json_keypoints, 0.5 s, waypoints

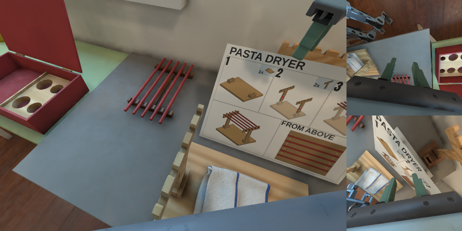R 473 -330 316, 2 -2 -100, 53 -84 3, 40. L 397 356 282, -1 -21 -98, 85 52 -12, 40. Base. Head -8 53. Camera 193 -10 508, 60 -8 -80, -14 -99 0
{"right": {"points": [469.6, -328.6, 435.5, 456.5, -305.1, 314.8, 488.5, -355.7, 316.4]}, "left": {"points": [397.4, 380.7, 399.8, 422.0, 371.5, 278.9, 371.2, 340.4, 285.8]}, "base": [0.0, 0.0, 0.000], "head": [-0.138, 0.924]}

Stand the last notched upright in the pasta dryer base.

{"right": {"points": [557.0, -501.7, 418.0, 540.2, -490.2, 296.0, 590.4, -522.5, 300.7]}, "left": {"points": [397.6, 380.5, 399.6, 422.2, 371.4, 278.7, 371.4, 340.2, 285.6]}, "base": [0.0, 0.2, 0.000], "head": [-0.139, 0.923]}
